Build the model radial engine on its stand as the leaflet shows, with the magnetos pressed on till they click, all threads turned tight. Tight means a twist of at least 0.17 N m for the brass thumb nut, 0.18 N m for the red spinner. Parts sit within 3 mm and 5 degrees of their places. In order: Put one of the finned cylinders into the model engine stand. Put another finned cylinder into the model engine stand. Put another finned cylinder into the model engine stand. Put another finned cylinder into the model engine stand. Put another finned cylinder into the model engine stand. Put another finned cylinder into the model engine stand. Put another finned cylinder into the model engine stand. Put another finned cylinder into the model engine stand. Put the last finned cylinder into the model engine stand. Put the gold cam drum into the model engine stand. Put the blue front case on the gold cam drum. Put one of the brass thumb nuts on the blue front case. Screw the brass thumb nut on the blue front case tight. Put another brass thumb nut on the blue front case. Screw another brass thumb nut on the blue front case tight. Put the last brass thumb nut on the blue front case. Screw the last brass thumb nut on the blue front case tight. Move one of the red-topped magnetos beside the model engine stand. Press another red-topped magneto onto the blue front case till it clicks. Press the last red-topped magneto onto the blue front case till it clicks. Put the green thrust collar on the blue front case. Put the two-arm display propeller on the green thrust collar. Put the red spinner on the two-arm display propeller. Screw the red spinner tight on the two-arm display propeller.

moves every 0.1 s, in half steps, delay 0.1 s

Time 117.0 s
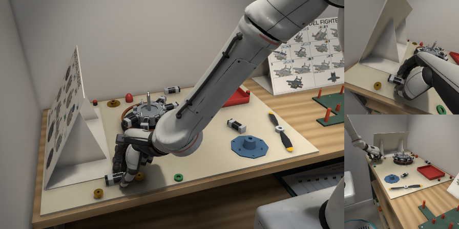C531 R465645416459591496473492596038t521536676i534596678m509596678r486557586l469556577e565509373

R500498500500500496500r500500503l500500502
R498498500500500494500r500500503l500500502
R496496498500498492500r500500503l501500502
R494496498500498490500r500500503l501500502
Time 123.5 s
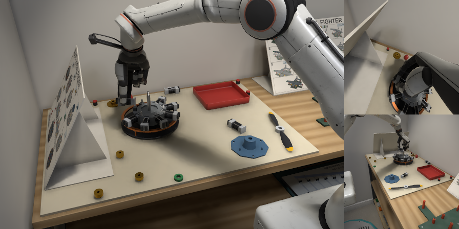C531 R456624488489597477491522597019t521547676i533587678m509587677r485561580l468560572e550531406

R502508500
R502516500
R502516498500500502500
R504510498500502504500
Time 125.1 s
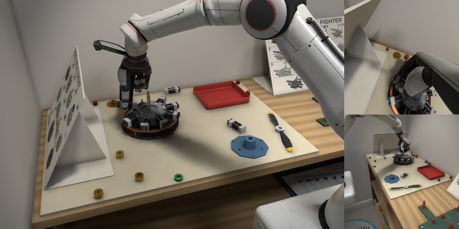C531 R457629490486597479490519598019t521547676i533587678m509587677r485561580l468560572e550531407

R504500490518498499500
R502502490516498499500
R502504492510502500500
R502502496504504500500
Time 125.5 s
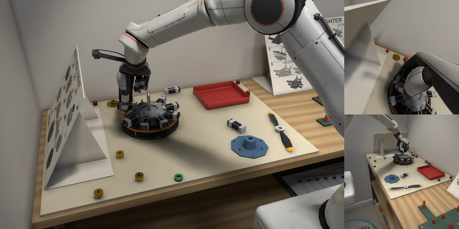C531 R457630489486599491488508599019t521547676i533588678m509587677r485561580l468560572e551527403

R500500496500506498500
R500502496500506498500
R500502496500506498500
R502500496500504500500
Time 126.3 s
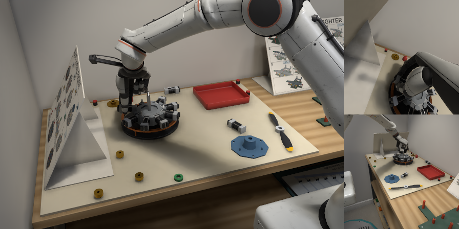C531 R457632488487599494492505600019t520548676i533587678m509587677r485561580l468560572e550528402

R502502496
hold
hold
R502506498502500500500
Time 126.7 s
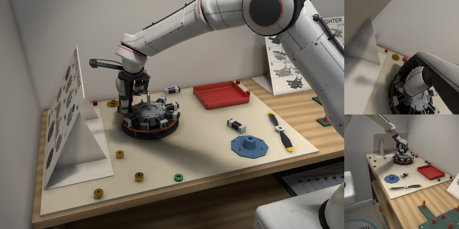C531 R457633488487599497491502600019t520547676i533587678m509587677r485561580l468560572e550527401

R502512496504500498500
R502512496
R502510498500500498500
R502506498500500498500
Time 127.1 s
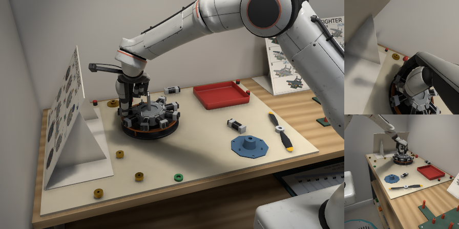C531 R457636488489599499491500600019t521548676i533587678m509587677r485561580l468560572e549528401

R502504498
hold
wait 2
Rt502512497i499493498m500494498
Rt499500500i500499500m500499500
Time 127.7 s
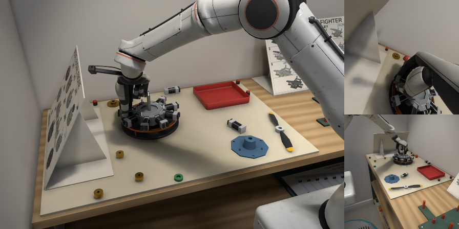C531 R457637488490599499491500600019t521547676i533587678m509587677r485561580l468560572e548529402

Rt500499500i500501500m500501500
Rt500499500i500502500m500502500
Rt500499500i500502500m500502500
Rt500498500i500503500m500503500
Rt501491500i500507500m500507500r500497504l501497503
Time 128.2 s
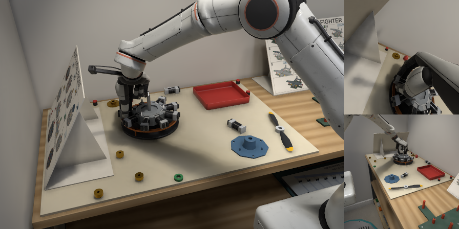C531 R457637488489599499491500600024t520545676i533590678m509590677r485561580l468560572e548529401

Rt501492500i500506500r500498504l500498504
Rr500497509l501497508
Rr500500506l501500505
R502486498r500499504l501500503
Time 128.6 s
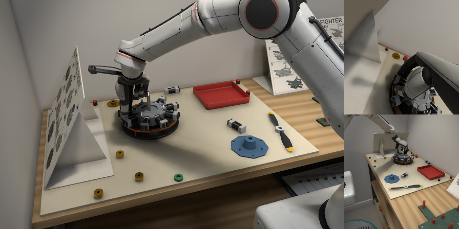C531 R457637488489599499491500600038t521537676i533596678m509596677r485558585l468557577e548529401

R502464498r500500503l501500502
R504438498r500500503l500500502
R508420498500502500500r500500503l500500502
R522408501496504502500r500500503l501500502
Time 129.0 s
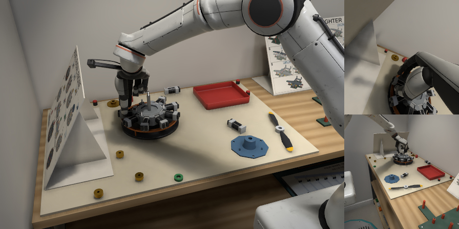C531 R457630488489599499491500600039t521537676i533597678m509596677r486558590l469556581e550527400

R540400500492508506500
R568412501488512509500r500499502l501499502
R596436500483516515500
R616466501481520521500
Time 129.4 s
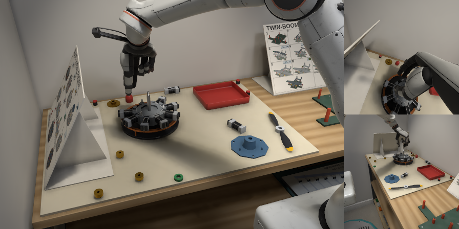C531 R465610488485599495496505600039t521537676i533597678m509597677r486558593l470556584e560518396

R622494502481520521500
R626514500481520521500
R622524500485520519500
R624530498489522514500
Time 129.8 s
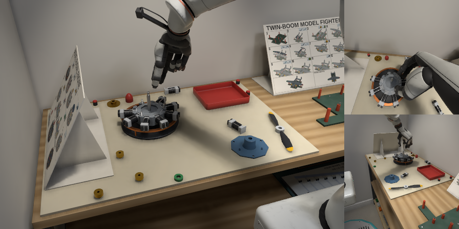C531 R489607487467593485509519598039t521537676i533597678m509597677r486557594l470555584e577508390

R624530496494524508500
R620528496498524502500
R616528495500526498500
R616530493502528492500
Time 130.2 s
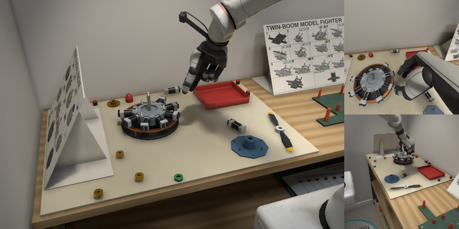C531 R515613487457589488524525594039t521537676i533597678m509597677r486557594l470555584e589504384

R614528493503528488500
R614528495503528486500
R614528497503528484500
R612528495503530480500
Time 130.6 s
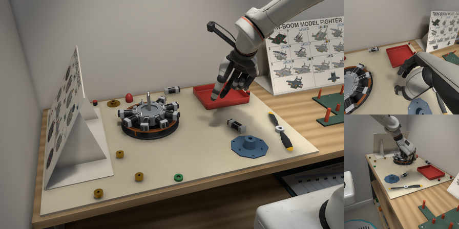C531 R540620487460592498545522587039t521537676i533597678m509597677r486557594l470555584e594502377

R612528495501530476500
R604526499501528476500
R596524500501528476500
R584520500501524478500
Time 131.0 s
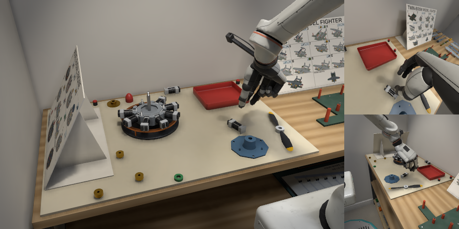C531 R565626486473596506565513575039t521537676i533597678m509597677r486557594l470555584e596502376

R570516499501518480500
R558514501499516482500
R546512502499514484500
R528506501500508490500
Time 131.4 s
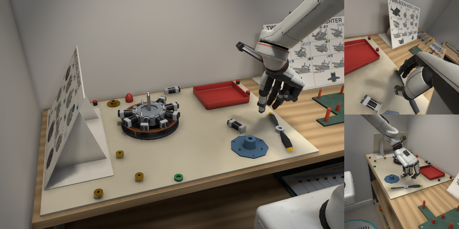C531 R582631486488599509576504564039t521537676i533597678m509597677r486557594l470555584e596502379

R512502501
hold
hold
R500498500500500498500
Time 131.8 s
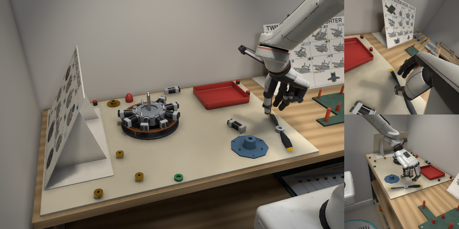C531 R586632486492599509579501562039t521537676i533597678m509597677r486557594l470555584e595503380

hold
R500498500
B500505500
B500516500
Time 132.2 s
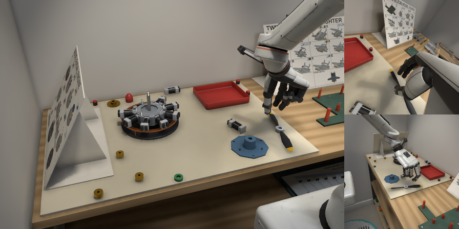C531 R586632486493599509579500562039t521537676i533597678m509597677r486557594l470555584e595503381

B500531499
B500544499
B501553499
B501553499
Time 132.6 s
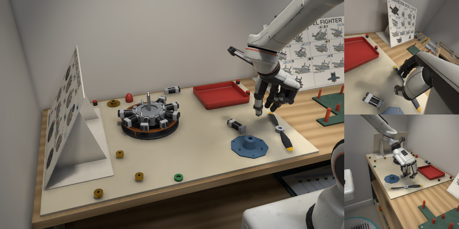C531 R575632482492599509579501562039t521537676i533597678m509597677r486557594l470555584e584503377

B500546498
B500534499
B500518500
hold
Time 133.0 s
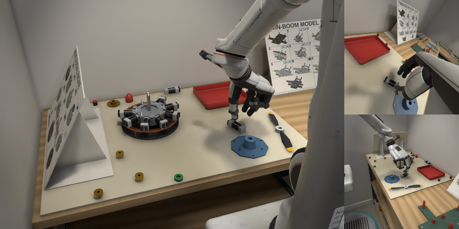C531 R555632476493599509579500561039t521537676i533597678m509597677r486557594l470555584e564503371

hold
hold
hold
hold
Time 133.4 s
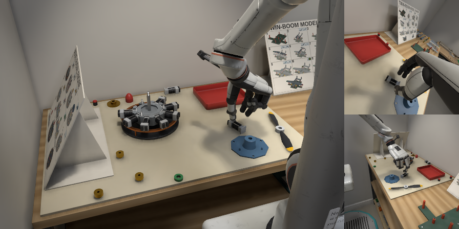C531 R555632476493599509579500561039t521537676i533597678m509597677r486557594l470555584e563503370

hold
hold
R497508514
R495520528
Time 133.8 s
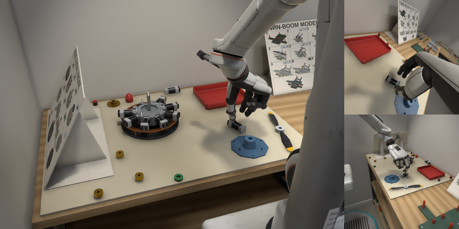C531 R555632476493599509579500561039t521537676i533597678m509597677r486557594l470555584e563503370

R495536528500498500500
R497542518
R500540508
R500534502
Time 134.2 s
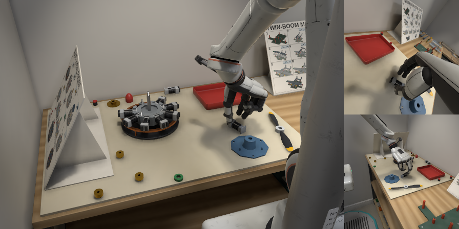C531 R553639481493599509578500562039t521537676i533597678m509597677r486557594l470555584e560505379

R500526498
R502520498
R502508498
hold
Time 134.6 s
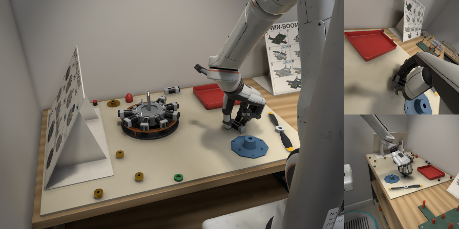C531 R553645482493599509578500562039t521537676i533597678m509597677r486557594l470555584e559507384

R500498498
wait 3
R502500498
R502500500
hold
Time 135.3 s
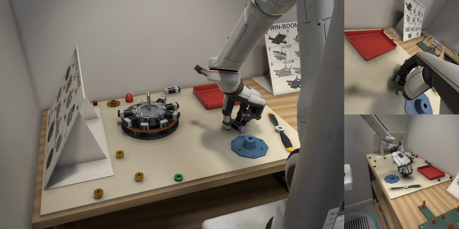C531 R553645482493599509578500562039t521537676i533597678m509597677r486557594l470555584e558507384

hold
hold
Rt500504501i500494500m500495501
Rt500510501i500489500m500490501
Rt500511500i500489500m500489500
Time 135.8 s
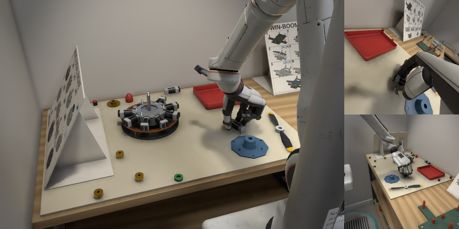C531 R553646482493599509578500562034t521538677i533594678m509594678r486557594l470555584e558507384

Rt501508498i500495499m500496498r500500499l501500499
Rt502518494i499491497m500492496r500500496l501501497
Rt503527491i498487496m499489495l501501496
Rt503528490i498485495m499487495r500500496l501501496
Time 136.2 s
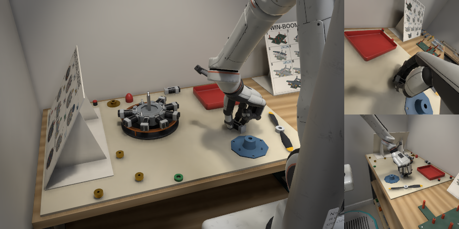C531 R553646482493599509578500562020t521546676i534587678m509587677r486557592l470556582e558507384

R502494498t503530489i497484494m499487494r500500496l501501496
R502490498t503528490i497485495m500488495r500500496
R500486498t503527491i497486495r500501496l500501497
R500482498t503526491i498486495m500489496r500501496l500501497
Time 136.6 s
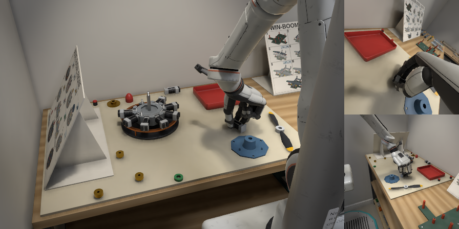C531 R553644482493599509578500562019t521547676i533587678m509586677r486557587l470557578e559507384

R502480500t502525491i498487495m499490496r500501496l500501497
R502484500t502524492r500501496l500501497
Rt502523492i498488496r500501497l500501497
Rr500501497
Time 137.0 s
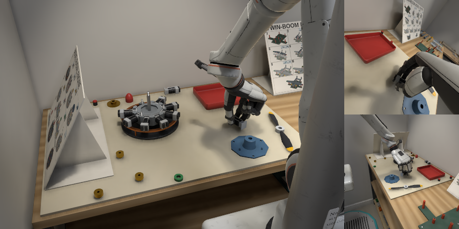C531 R553641482493599509579500562019t521547676i533587678m509586677r486558582l469559574e560506381

Rt502524492r499502498
hold
R490494500
R470484505500498502500
R449474512498496504500
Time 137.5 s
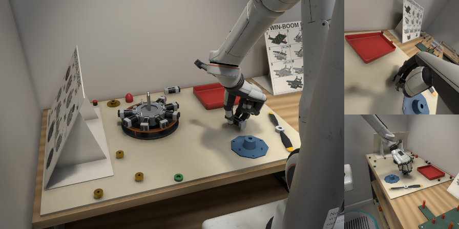C531 R553641482493599509578500562019t521547676i533587678m509586677r486560580l469559572e559506381

R433468515498494504500
R417462518498492506500
R405456520496492508500
R395452523496490508500
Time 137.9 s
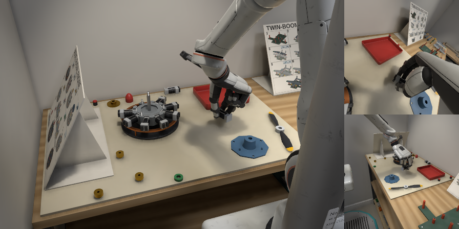C531 R538635485490599508576503565019t521547676i533587678m509586677r486560580l469559572e557506381

R395452523496490508500
R395450523496490508500
R393450523496490508500
R395450523498490508500
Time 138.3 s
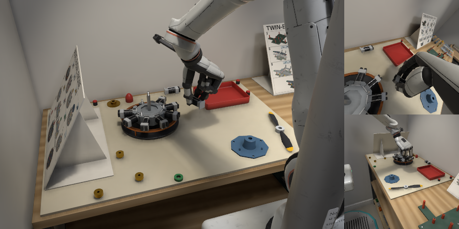C531 R514624490485599503571509570019t521547676i533587678m509586677r486560580l469559572e551508384

R395450525498490508500
R395450525496490510500
R395454523496490510500
R395464523496490508500
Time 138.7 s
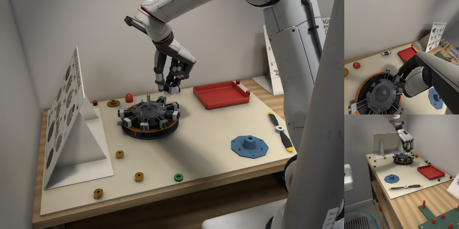C531 R490614496480598499565514574019t521547676i533587678m509586677r486560580l469559572e543513389

R395480523498490508500
R407506522498490508500t501523492m500491496r500501499
R429534517498492506500
R455552512500496506500
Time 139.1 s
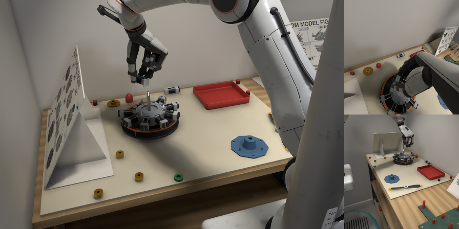C531 R467610500476597494559519578019t521547676i533587678m509587677r486560580l469559572e532522397

R478556505
R494546502
R502536500500500502500
R504522500
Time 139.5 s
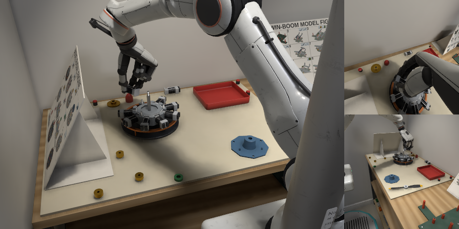C531 R459621502475596493557521579019t521547676i533587678m509587677r486561579l469559572e527528401

hold
R504500498
hold
hold
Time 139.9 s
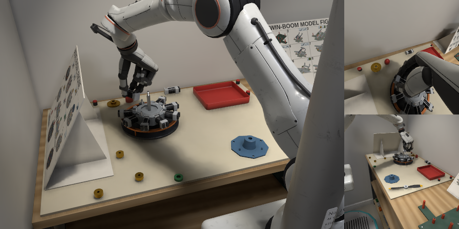C531 R459624502474596493557522579019t521547676i533587678m509587677r486561579l469559572e527528402

hold
R504498498
hold
R504496500
hold
Ri498487495
hold
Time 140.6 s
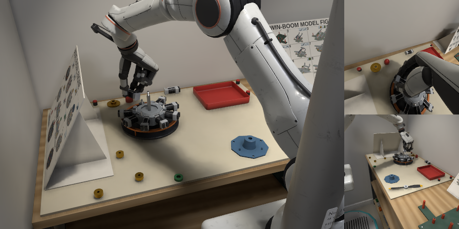C531 R460624502474596493557521579019t521547676i533587678m509587677r486561579l469559572e527528402

R502500498
R502508498t502525492i498486496
R504516498
R504518498502500502500t502526491m499489496
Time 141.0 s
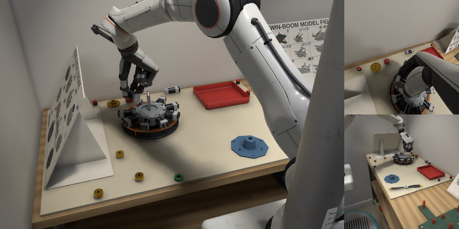C531 R460626502474596493557521579019t521547676i533587678m509587677r486561579l469559572e527528402

R504514498
R504508498504500502500t502524491m499490496
R504506496502502502500t502523492i498487495m500491496
R504502496
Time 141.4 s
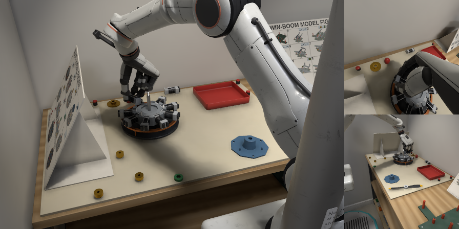C531 R460629502473596494557521579019t521547676i533587678m508587677r486561579l469559572e527528402

R506498496
R508498498
R508496500t502524492m499490497
R508498502
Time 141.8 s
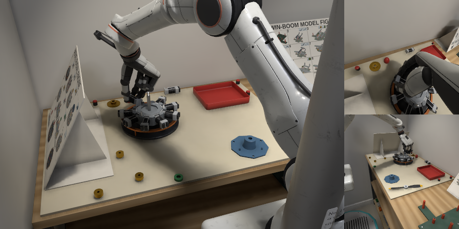C531 R461629502472596494557521579019t521547676i533587677m509587677r486561579l469559572e528528402

R508498504
R508498502502498498500
R506498502506496496500
R502498498510496492500
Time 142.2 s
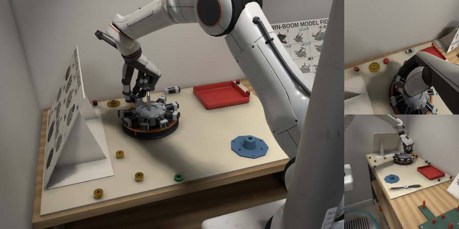C531 R462629503473596495557520580019t521547676i533587677m508587678r486561579l469559572e528528402

R498500494512498491500
R498502492513498489500t501523492m500491496
R498502492513498489500
R498502494
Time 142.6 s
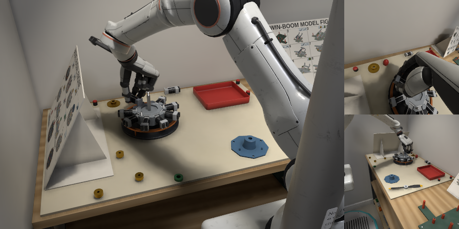C531 R461630503480598503556508582019t521546676i533587677m509586678r486561579l469559572e526527400

R500504496502504498500
R500502498500506498500
R500502498500508498500
R500502498500506500500
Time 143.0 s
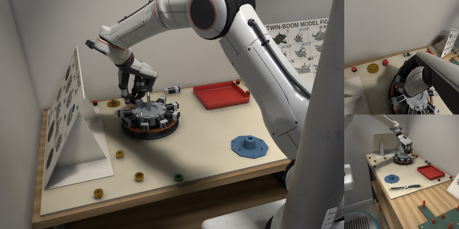C531 R461631502483598506559505581019t521547676i533587677m509587678r486561579l469559572e524528399

R500502498
R500502498500500500500
R500504498502498498500
R500506496504496496500
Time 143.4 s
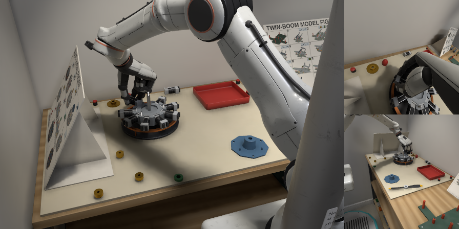C531 R461632502484598507560505580019t520547676i533587677m509587678r486561579l469559572e523529400

R500506496506496494500
hold
hold
R504500498
